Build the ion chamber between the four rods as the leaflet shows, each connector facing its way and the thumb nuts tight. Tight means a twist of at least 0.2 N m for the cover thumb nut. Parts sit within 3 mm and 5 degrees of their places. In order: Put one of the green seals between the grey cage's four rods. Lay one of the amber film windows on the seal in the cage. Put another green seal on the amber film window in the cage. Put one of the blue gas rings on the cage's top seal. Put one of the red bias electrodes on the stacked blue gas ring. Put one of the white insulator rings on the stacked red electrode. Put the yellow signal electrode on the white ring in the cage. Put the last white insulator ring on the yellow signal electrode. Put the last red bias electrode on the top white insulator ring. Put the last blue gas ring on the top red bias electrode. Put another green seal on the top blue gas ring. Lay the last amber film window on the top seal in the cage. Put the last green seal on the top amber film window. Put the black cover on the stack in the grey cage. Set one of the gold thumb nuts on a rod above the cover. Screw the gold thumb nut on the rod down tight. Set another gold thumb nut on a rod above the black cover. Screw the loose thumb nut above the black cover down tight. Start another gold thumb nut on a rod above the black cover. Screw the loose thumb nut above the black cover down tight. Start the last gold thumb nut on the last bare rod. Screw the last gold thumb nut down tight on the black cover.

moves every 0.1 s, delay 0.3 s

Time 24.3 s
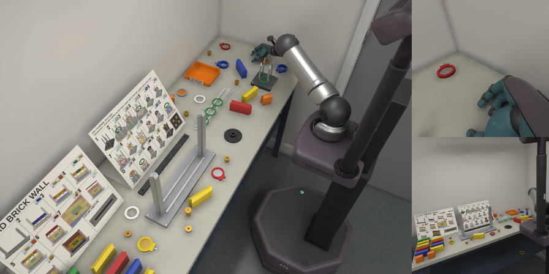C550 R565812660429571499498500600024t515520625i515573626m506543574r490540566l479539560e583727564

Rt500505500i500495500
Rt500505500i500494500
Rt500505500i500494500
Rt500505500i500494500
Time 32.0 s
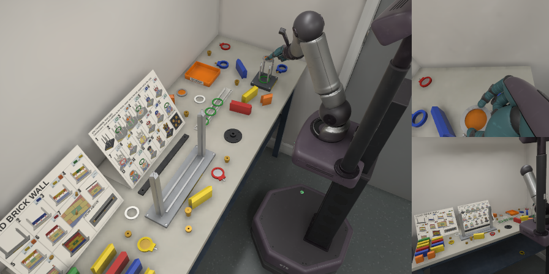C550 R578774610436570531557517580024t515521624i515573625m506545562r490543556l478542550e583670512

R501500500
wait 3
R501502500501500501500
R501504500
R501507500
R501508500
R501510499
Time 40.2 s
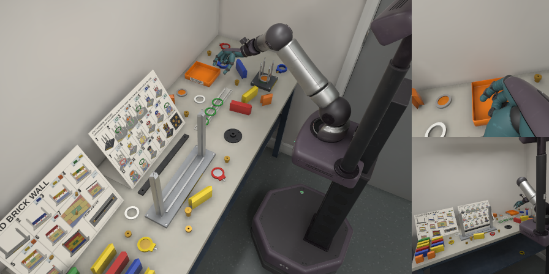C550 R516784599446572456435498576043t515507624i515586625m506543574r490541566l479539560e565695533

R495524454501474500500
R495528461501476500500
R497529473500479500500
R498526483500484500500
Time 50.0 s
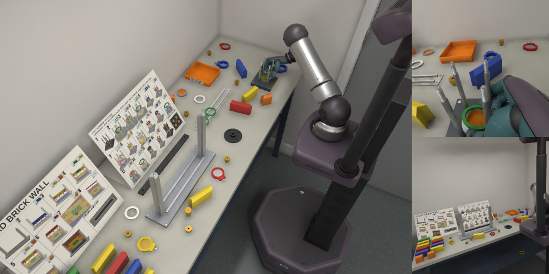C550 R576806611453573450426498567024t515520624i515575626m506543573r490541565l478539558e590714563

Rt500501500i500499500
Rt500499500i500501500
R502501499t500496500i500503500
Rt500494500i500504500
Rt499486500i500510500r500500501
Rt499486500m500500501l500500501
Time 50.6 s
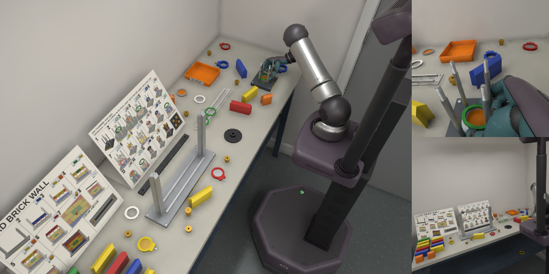C550 R576806611453573450426498567025t516521624i515577626m506543573r490541565l478539558e590714563

Rt499492500i500505500
R500497499t500499500i500499500
R500487499t500502500
R500475498t500502500l501500500
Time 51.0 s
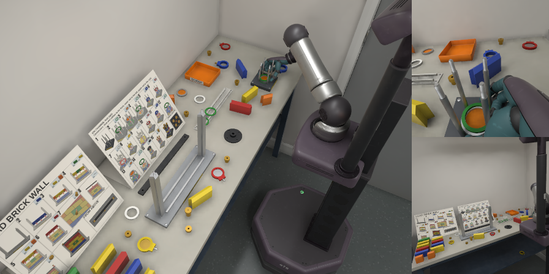C550 R577806611453573450426498567042t515508624i515586626m506543574r490541565l478539559e590714563

R500463498
R501456498t500501500
R501453499
R500452499
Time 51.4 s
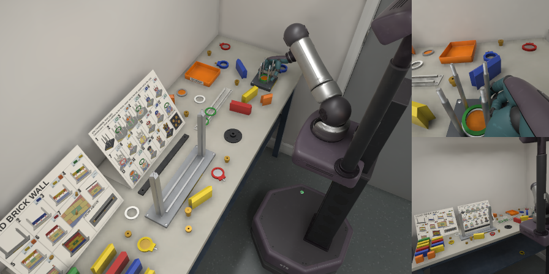C550 R577804611453573450426498567042t515507624i515586626m506543574r490541565l478539559e590713562

R500452499
R498453498501501499500t500501500
R490458493502505498500t500506500i500496500m500500499r500500499l500500499
R479466487504511496500t500502500i500499500m500501500r500499500l500500501
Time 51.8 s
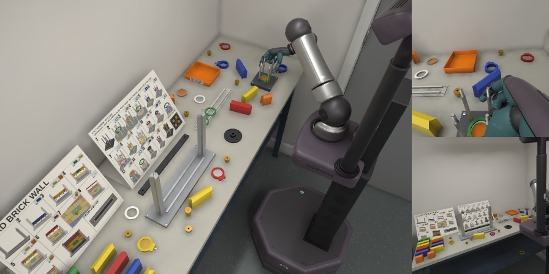C550 R577790611453573450426498567042t515508624i515586626m506543574r490541566l479539559e589704558

R471478483505517495500t500498500i500501500l500500501
R468489481505521494500r500500501
R470497481504524494500
R472501482503525495500e478475450
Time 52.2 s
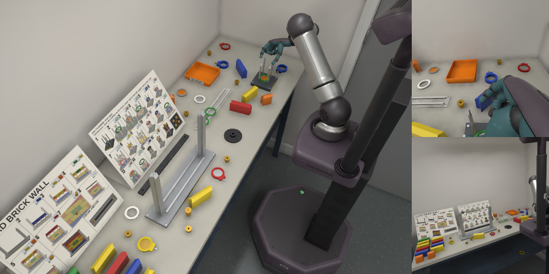C550 R574777610452575454429498570037t515512624i515583626m506543574r490540565l479539559e587694550

R474503483503526495500
R476503484503525495500
R477503485502526495500
R478504485502526495500
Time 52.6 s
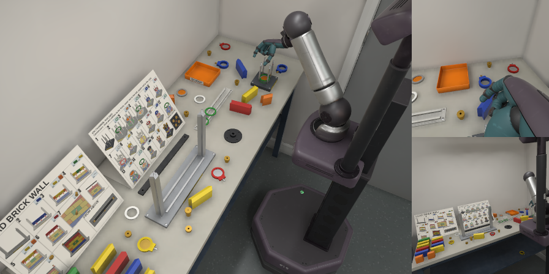C550 R564775606448580469447498585042t515508624i515585626m506544574r490540566l479539560e580684535

R479504485501526495500
R479504485501526494500
R478504486500526494500
R477504486500526495500e487496458
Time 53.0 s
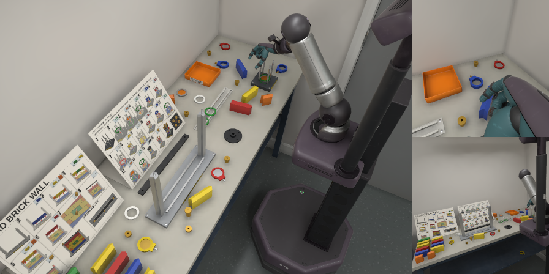C550 R556776602446583486472498596042t515508624i515586626m506544574r490540566l479539560e575678520

R477505487500526495500
R476506487500526495500
R473507489499526494500
R470507491498526494500
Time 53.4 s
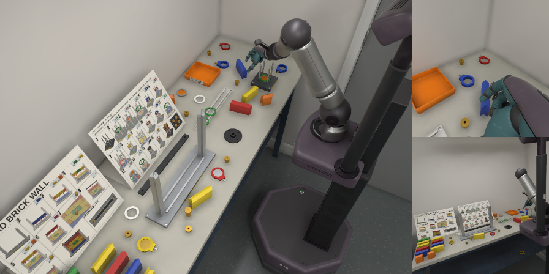C550 R549778599449586501500499600042t515508624i515586626m506544574r490540566l479539560e572675507

R466508494498525493500
R463510500497524492500
R459514512496521490500
R457519527494516489500
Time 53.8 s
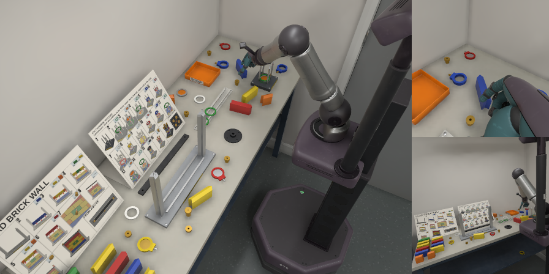C550 R541780596456589513527499596042t515508624i515586626m506544574r490540566l479539560e570675500

R464521542493505488500e486533558
R475520552493494488500
R487516555494484489500
R495512553495479491500
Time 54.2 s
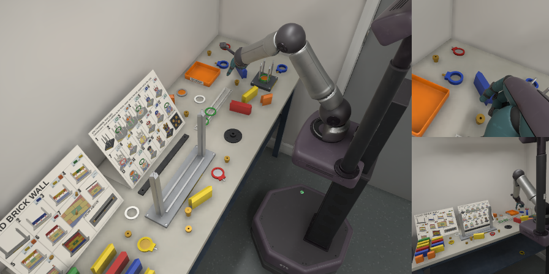C550 R529784599469593520549498587042t515508624i515586626m506544574r490540566l479539560e567679507

R498509549496476492500
R500508546498475492500
R500509546498475491500
R500511548499476491500
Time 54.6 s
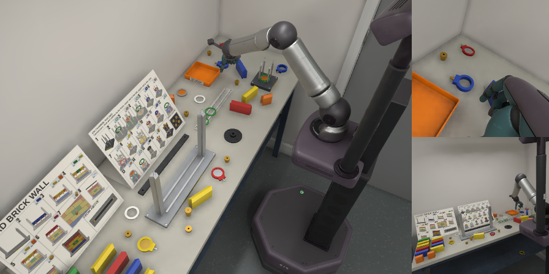C550 R523790615479597510539499592042t515508624i515586626m506544574r490540566l479539560e567688526

R500514551499479490500
R501516552500483490500
R501518545500490491500
R501519534500496492500
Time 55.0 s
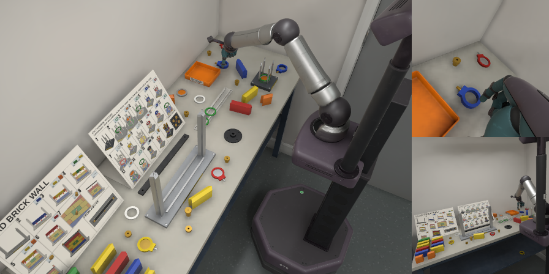C550 R522794629487599502514500599042t515508624i515586626m506544574r490540566l479539560e573695541

R501514520
R501508510
hold
hold
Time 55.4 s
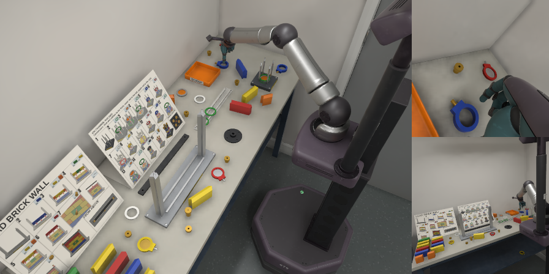C550 R523799644498600500500500600042t515508624i515586626m506544574r490540566l479539560e575708552

hold
hold
R501507499
R502515499
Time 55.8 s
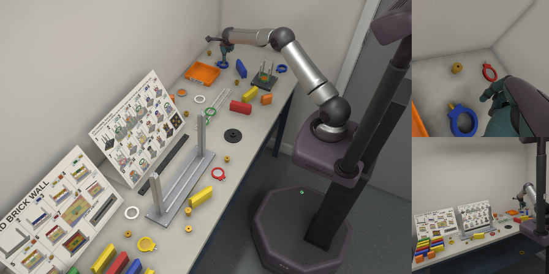C550 R523801646500600500500500600042t515508624i515586626m506544574r490540566l479539560e575712554

R502523499
R502526499
R501523499
R501520499
R501512499501500500500
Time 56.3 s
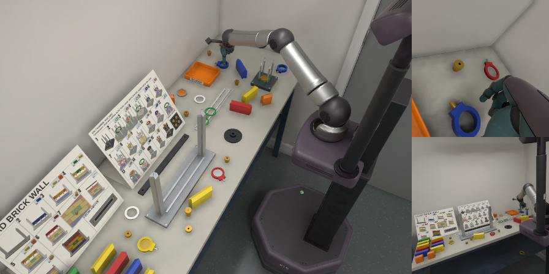C550 R524805646500600500500500600042t515508624i515586626m506544574r490540566l479539560e574714554

hold
hold
Rt500505500i500497500
hold
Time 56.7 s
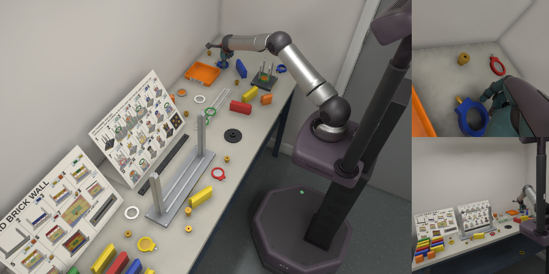C550 R524812646500600500500500600042t515508624i515586626m506544574r490540566l479539560e573718555

Rt500505500
Rt500504500i500497500
Ri500497500
Rt500503500i500496500
